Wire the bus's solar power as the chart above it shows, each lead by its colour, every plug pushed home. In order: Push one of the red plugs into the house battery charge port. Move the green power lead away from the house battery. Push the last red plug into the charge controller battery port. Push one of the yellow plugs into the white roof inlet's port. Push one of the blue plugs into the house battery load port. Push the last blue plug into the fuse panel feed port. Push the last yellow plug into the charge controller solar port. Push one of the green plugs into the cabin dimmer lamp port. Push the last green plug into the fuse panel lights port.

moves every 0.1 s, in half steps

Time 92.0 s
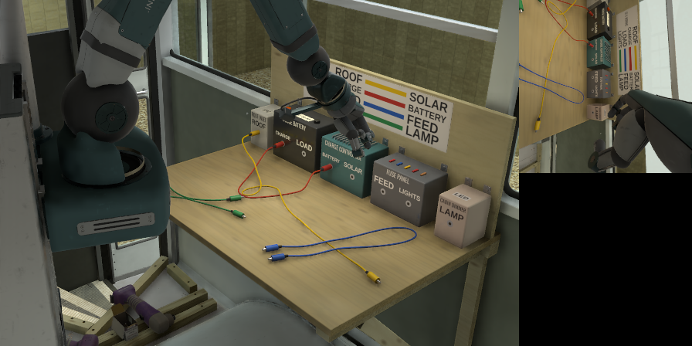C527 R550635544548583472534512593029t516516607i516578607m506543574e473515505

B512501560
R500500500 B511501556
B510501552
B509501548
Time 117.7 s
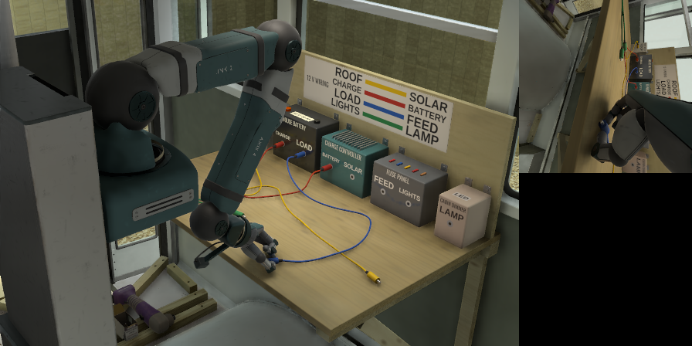C527 R509704549567574494509500600009t517527606i518559607m507543574e506585553

R500504498500508512500
R500504498503518526500i500496501
R502504498507528535500i500496501
R502504498510536541500i500496501
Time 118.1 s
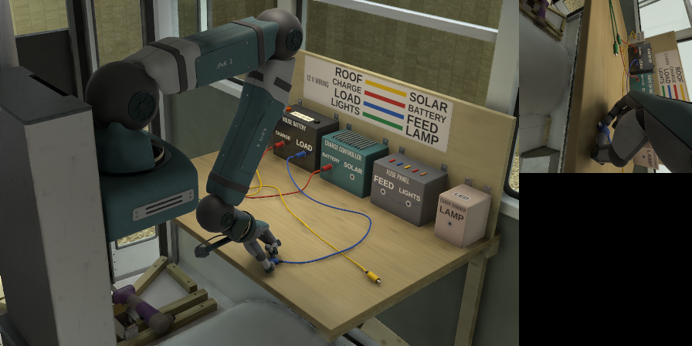C527 R509704549553584489522499598008t517526607i519555607m507543574e507578552

R501504496512542543500i500496501
R499504496514546540500t501502499i500500499
R499504496517548536500t501505499i501499499m500500498
R499504496520550533500t501507498i501497498m500500497
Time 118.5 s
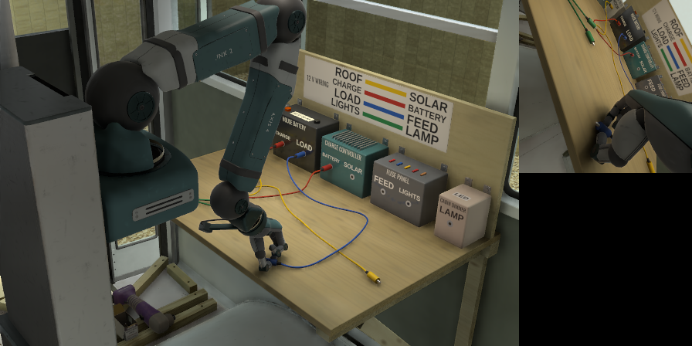C527 R508705549521597487553500585006t517527606i519554606m507543574e507570549

R501502496522550529500m500500497
R501502496523550526500t500504498i501495498m500500497
R502502498527552524500m500500497
R501504496530552521500m500500497
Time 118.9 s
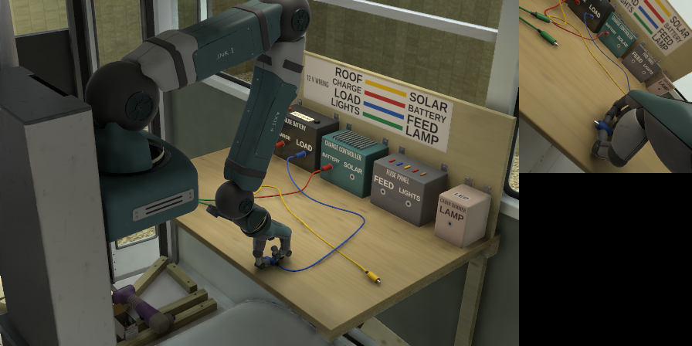C527 R507705549499600502581500559003t518531606i520555607m507543570e509569546

R499502496532550518500m500500497
R497502496534550516500
R497504496537548513500t500502499i500494497m500500497
R497504496541546511500
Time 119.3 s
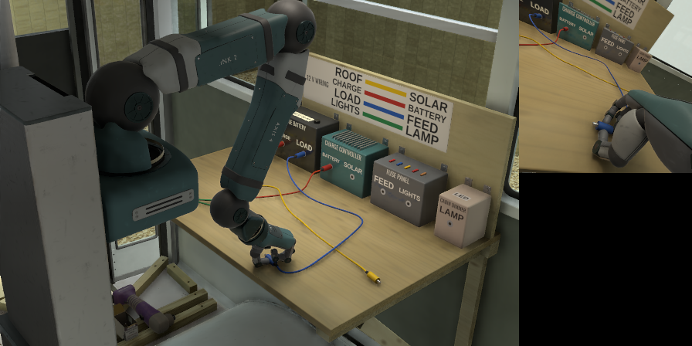C527 R507705550493596529597500526003t517532605i520555607m507544566e512575545

R497504496542544506500m500500497
R497506496543540504500
R497506496541532503500
R498504498533524500500t501501499m500501499
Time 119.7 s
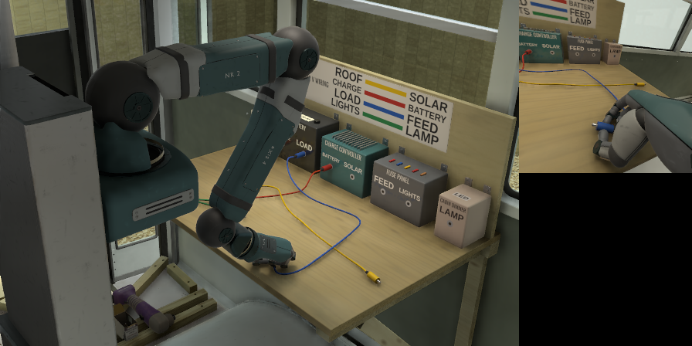C527 R507705550500584555600500499003t517532606i519555608m507544564e514587544

R498504498520512498500
hold
hold
R500504500494496501500t501501500i501495498
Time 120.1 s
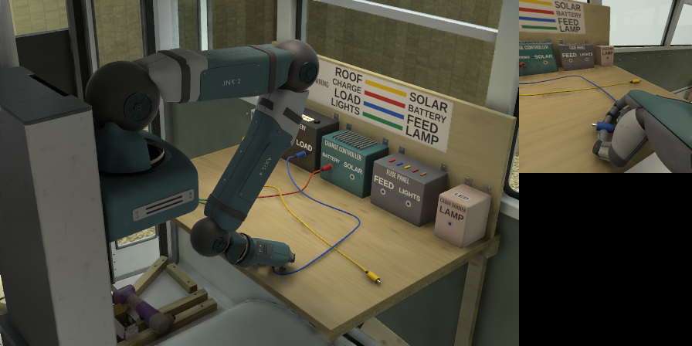C527 R507705551506577564600500491003t517532605i519555607m507544563e514592544

R500502500490494502500t500501500i500498499
R498502500492496501500t500499500i500501500
Rt499497500i499502500
hold
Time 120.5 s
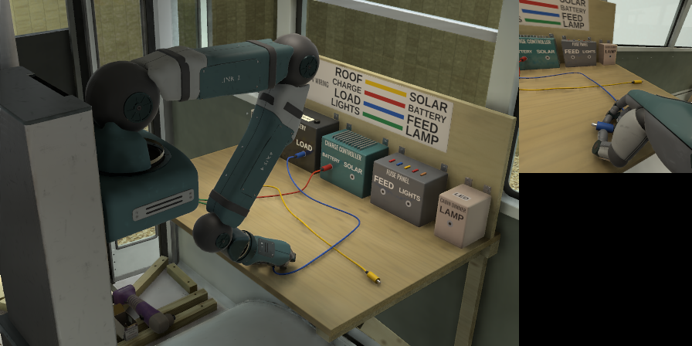C527 R507705550503580560600500494004t518531605i519557608m507544563e514589544

Ri500501500
hold
R500502500t500501500i500498499m500499511
Rt501508498i501492496m500499509
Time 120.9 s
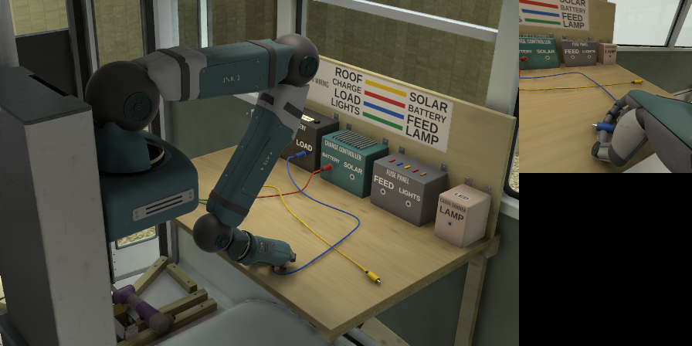C527 R507705550503580560600501494006t517530605i519557607m507544565e514589544

Rt501514495i502487492m500500504
Rt502515494i503486492m500500497
Rt502515493i503485491
Rm500500497
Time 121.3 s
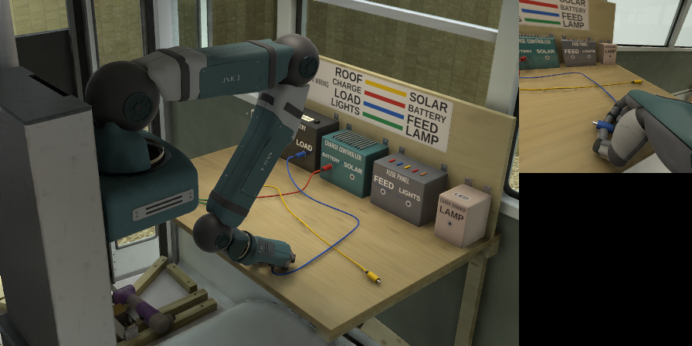C527 R507705550503580560600501494001t518533605i519556607m507543568e514589544

Ri503484491m500500497
R500496500t501514492m500500497
R500492502
R502484502t501513493i503485491m500501498
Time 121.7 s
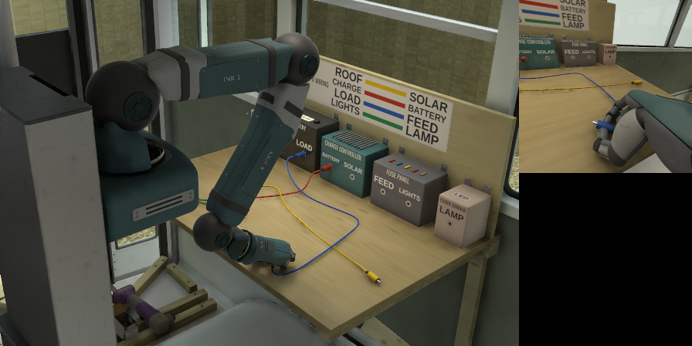C527 R507704550503580560600501494001t518534606i519556608m507543564e514588544

R503476504t500508495i502489494
R505474505t499505497i501492496m500501498
R507476507500498498500m500501499
R505482505i501491495
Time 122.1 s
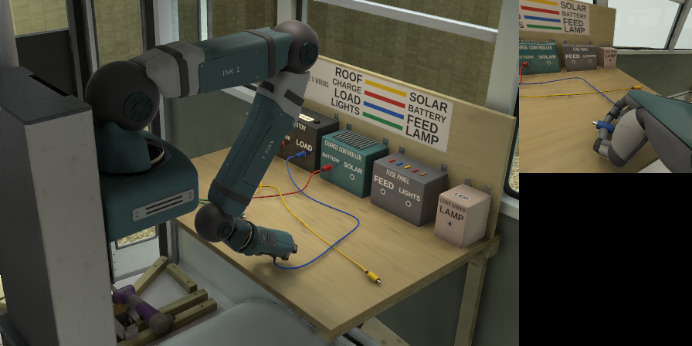C527 R508699551503580560600500495002t518534606i518557608m507545562e513582544

R503490504500500500500
R502496502
hold
hold
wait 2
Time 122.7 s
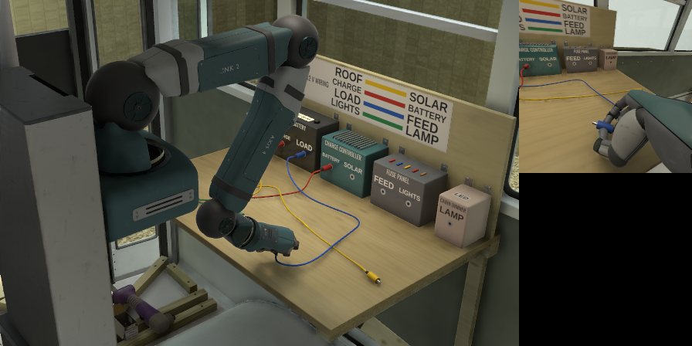C527 R508698552503580560600500495002t518534606i518557608m507545562e513581544

R507504493496502501500
R515510483492502499500
R518518476490502500500
R518522476490502502500
